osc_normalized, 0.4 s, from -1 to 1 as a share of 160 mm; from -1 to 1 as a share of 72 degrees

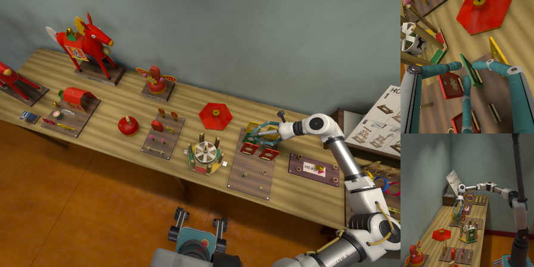R 653 -170 114, 5 64 -77, 45 -70 -56, 24, tips 0 -19 199, 16 9 200, -16 9 200. Base. Camera 247 5 935, 40 10 -91, 23 -97 -1

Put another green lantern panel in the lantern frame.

[0.000, 0.000, 0.000, 0.000, 0.000, 0.000, 0.90, 0.000, 0.036, 0.000, -0.040, -0.023, 0.000, 0.047, -0.027, 0.001, 0.000, 0.000, 0.000]
